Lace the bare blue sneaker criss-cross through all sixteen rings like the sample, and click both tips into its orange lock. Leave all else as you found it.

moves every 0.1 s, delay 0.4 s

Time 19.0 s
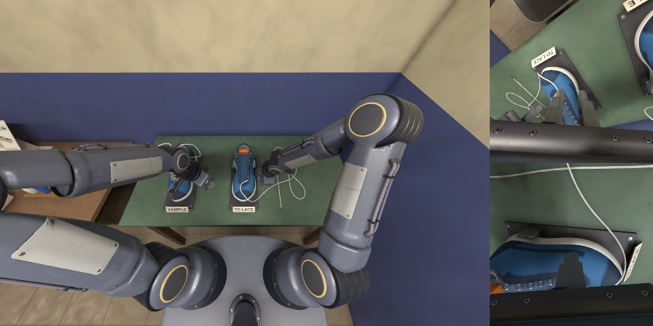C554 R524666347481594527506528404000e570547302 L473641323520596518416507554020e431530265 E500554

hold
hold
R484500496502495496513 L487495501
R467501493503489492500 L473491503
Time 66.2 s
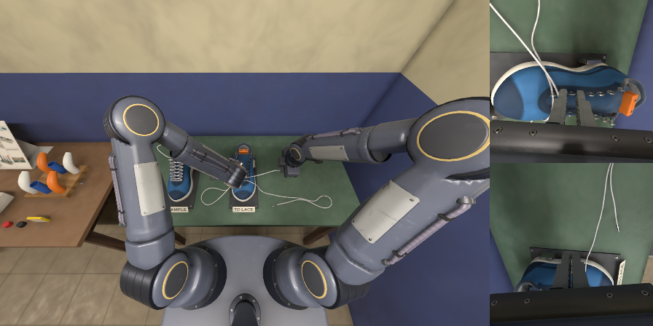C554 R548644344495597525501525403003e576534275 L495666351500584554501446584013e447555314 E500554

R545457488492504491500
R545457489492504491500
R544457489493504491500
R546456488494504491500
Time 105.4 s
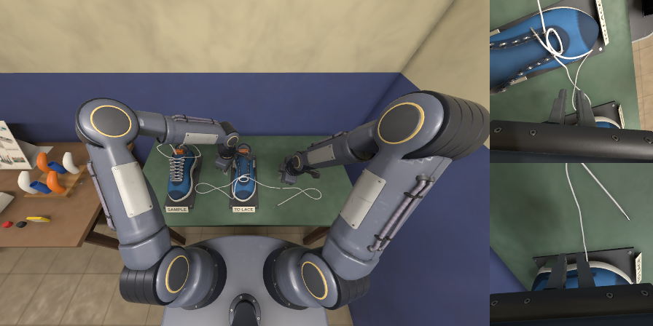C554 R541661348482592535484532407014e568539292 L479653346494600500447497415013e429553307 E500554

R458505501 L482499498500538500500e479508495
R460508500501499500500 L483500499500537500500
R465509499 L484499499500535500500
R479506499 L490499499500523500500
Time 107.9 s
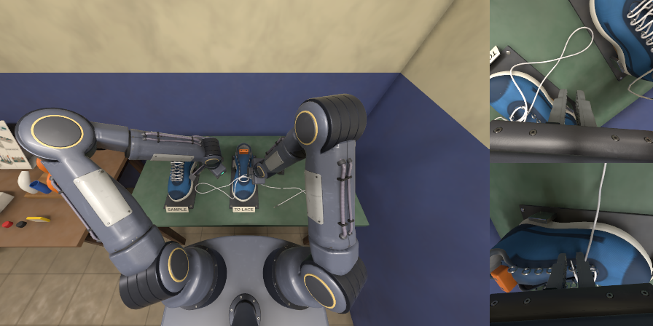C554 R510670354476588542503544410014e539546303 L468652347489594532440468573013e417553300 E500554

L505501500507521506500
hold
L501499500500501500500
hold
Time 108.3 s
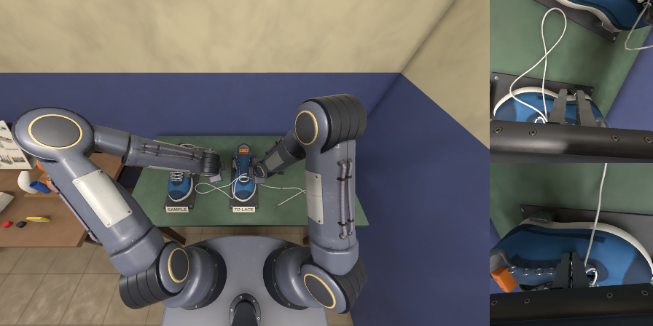C554 R510670355476588542503544410003e539547303 L471653348498586552493448585013e417552299 E500554

hold
hold
hold
L500499499
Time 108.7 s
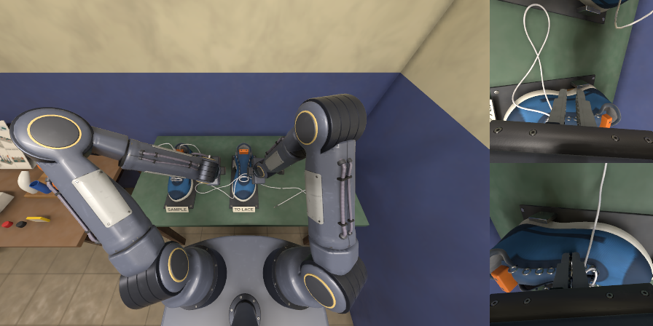C554 R510670355476588542503544410003e539547303 L472653348500585553501447585013e416552299 E500554

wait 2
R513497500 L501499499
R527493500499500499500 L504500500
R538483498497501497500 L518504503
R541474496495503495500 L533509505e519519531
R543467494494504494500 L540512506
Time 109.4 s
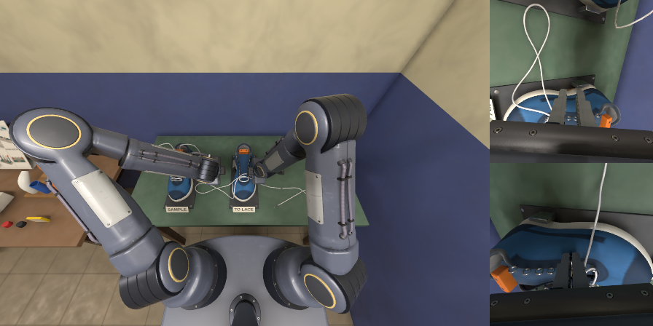C554 R513670355476588541503543410003e541546303 L472653348500585553500447585013e417552299 E500554

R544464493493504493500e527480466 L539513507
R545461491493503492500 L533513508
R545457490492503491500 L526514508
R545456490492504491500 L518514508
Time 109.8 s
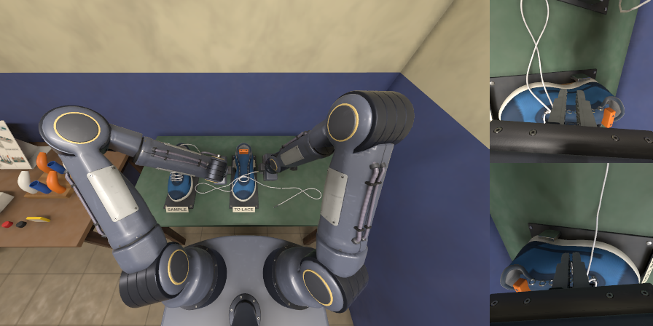C554 R530659353484592536502537407004e555540295 L485657351500585553500447585013e423558309 E500554

R546456491491505491500 L512513508
R546456491491505491500 L506508505
R546455491491504491500
R545455490492504491500
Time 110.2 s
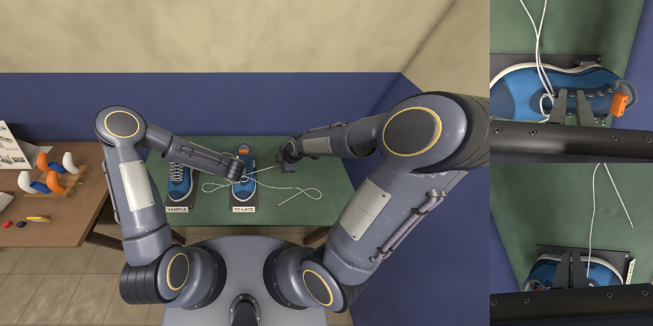C554 R546644350495596527501528404003e564532279 L494663354500585553500447585013e432565318 E500554

R546455490492504490500
R546455491492504490500 L500499499
R547455491492504490500
R547456492493504490500
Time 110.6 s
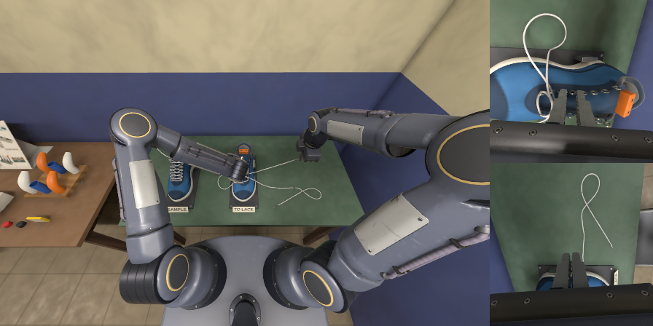C554 R565626346508598516498516401003e571530269 L495665356500585553500447585013e434567320 E500554

R545457492494504490500
R545457492494503489500
R546457491495503489500
R548457491497502488500
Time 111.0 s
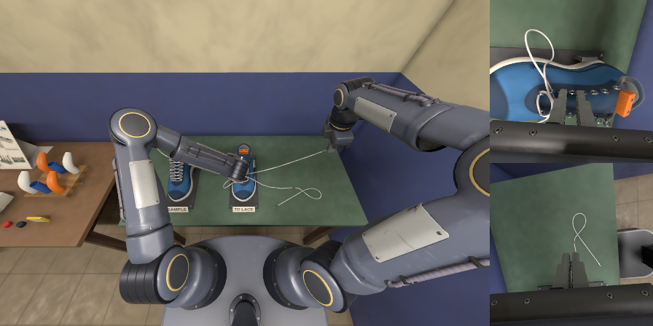C554 R585607343521598504494506400003e574530264 L495665356500585553500447585013e434567320 E500554

R547457492498502488500
R547457492498502487500
R547458492498502487500
R545460492499501488500
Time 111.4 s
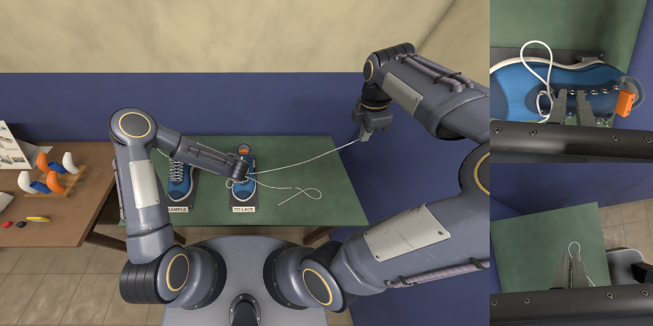C554 R604590340536593497490500400003e575530263 L495665356500585553500447585013e434567320 E500554

R545460492499501489500
R544460493499501489500
R541463493499501489500
R536468494499501492500e496502515
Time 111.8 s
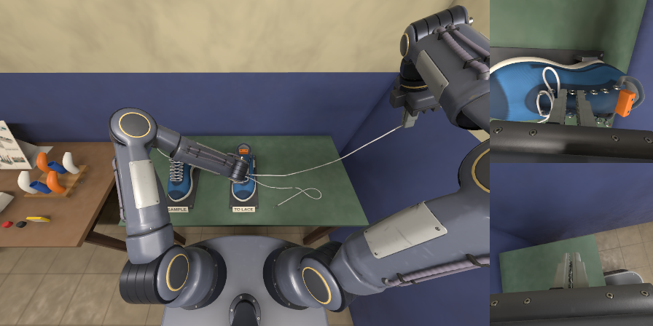C554 R626570336553585493487500401003e575531265 L495665356500585553500447585013e434567320 E500554

R529473494500501495500
R516484497500500497500
R505494498
hold
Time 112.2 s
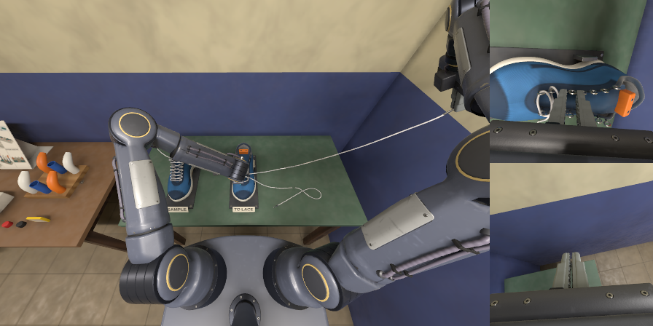C554 R641557334562578491486500401003e575532270 L495665356500585553500447585013e434567320 E500554

hold
hold
hold
hold
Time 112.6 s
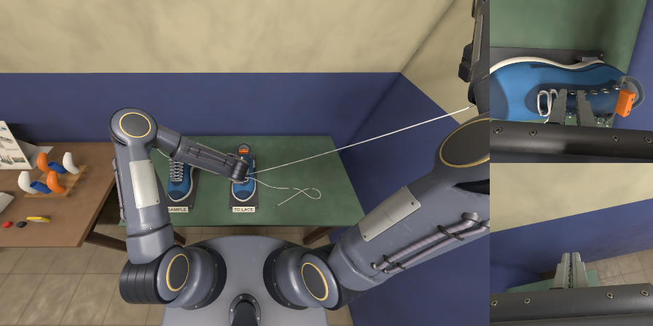C554 R645554333564577491486500401003e574532272 L495665356500585553500447585013e434567320 E500554

R498499498
hold
hold
hold
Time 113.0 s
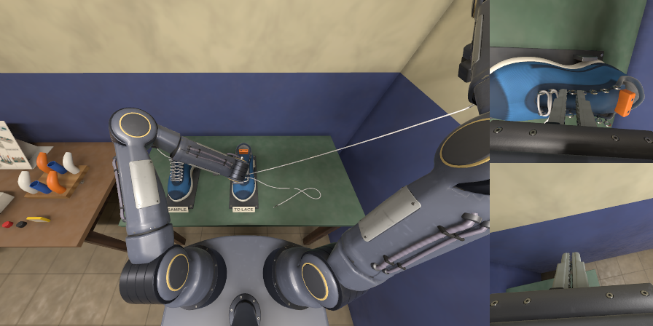C554 R645554333564577491486500401003e574532272 L495665356500585553500447585013e434567320 E500554

hold
hold
L505492486500500500507
L511486473
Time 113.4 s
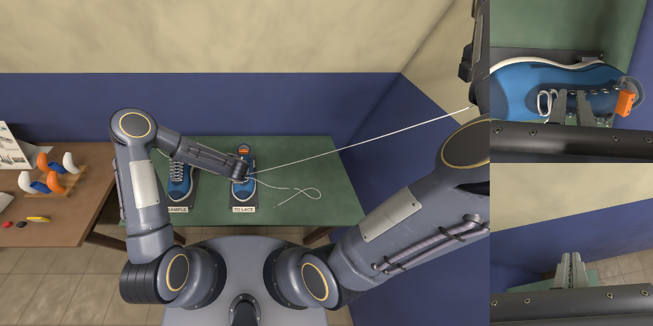C554 R645554333564577491486500401003e574532271 L495665356500585553500447585013e434567320 E500554

L520488462e518494499
L526498459499499500500
L532507461496497499500
L536511465494495498500
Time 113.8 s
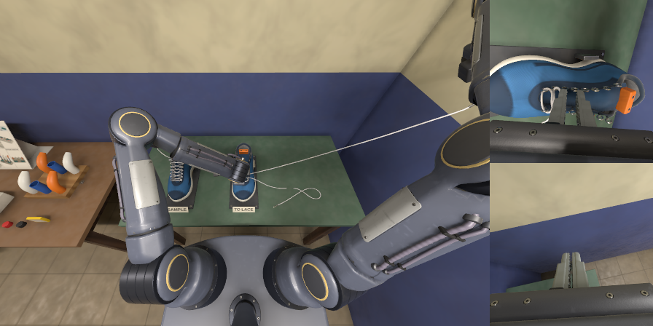C554 R645554333564577491486500401003e574532271 L498662350500585553500447585020e436565319 E500554

L539514470490492497500
L542516475487489497500e537524513
L543519482483486496500e531530513
L544521487480484495500e527535513
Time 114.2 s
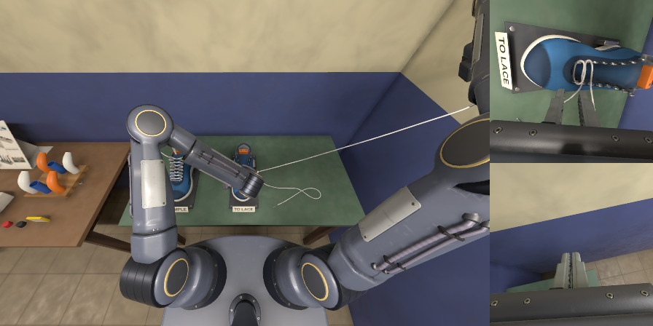C554 R645553333564577491486500401003e574532272 L510663335499587550496450587020e449567322 E500554

L541522492480484495500e522536511
L538522493481485495500e521536509
L532524494484487496500e517535507
L526526496487489496500e516533505
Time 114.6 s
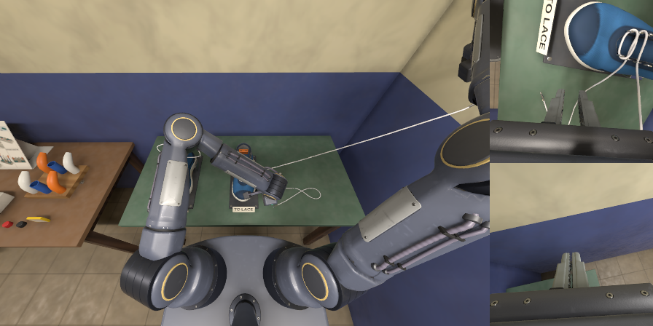C554 R645554333564577491486500401003e574532272 L528671327496596528477472593020e463578327 E500554

L516529497492493497500e511530504
L507529498497497498500e508523502
L502519499e505514501
L500506500e500506501
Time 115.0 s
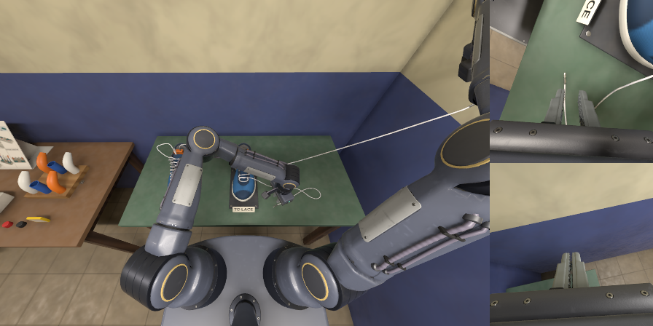C554 R645554333564577491486500401003e574532271 L543683325499600502456498590020e471593330 E500554

Le500500500
hold
L499499499
hold
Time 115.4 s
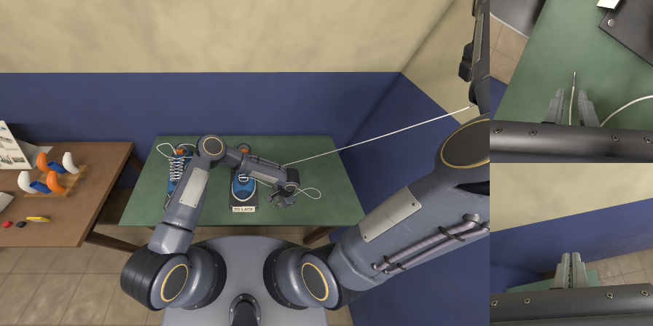C554 R645554333564577491486500401003e574532271 L544690325500600500455500589020e473599331 E500554

hold
hold
L498500499
hold
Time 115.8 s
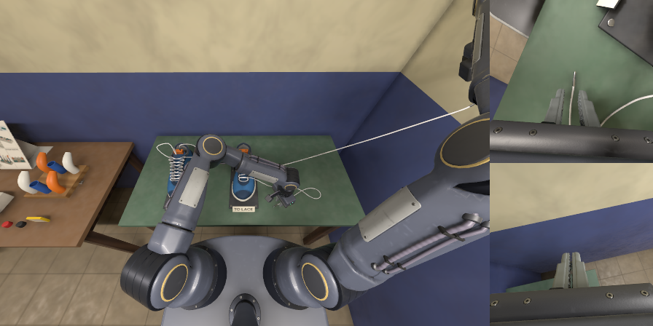C554 R645553333564577491486500401003e574532272 L544690325500600500455500589020e473599330 E500554

hold
hold
hold
hold
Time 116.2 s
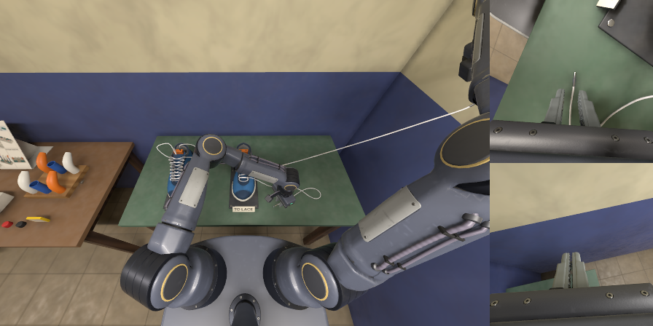C554 R645553333564577491486500401003e574532272 L544690325500600500455500589020e473599330 E500554

L499510501
L499519503500499500500
L498519502
L499512501
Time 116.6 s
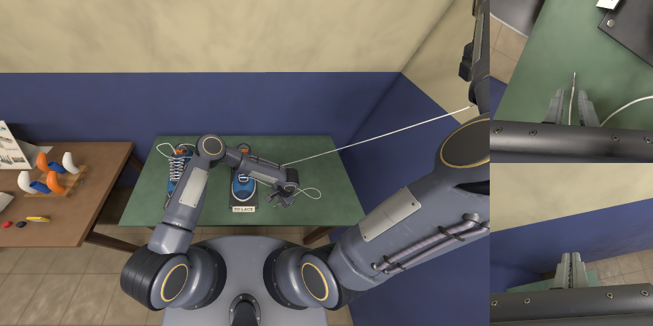C554 R645553333564577491486500401003e574532272 L544690325500600500455500589020e473599331 E500554

L499506500
hold
L499500499
L499499499500500500480
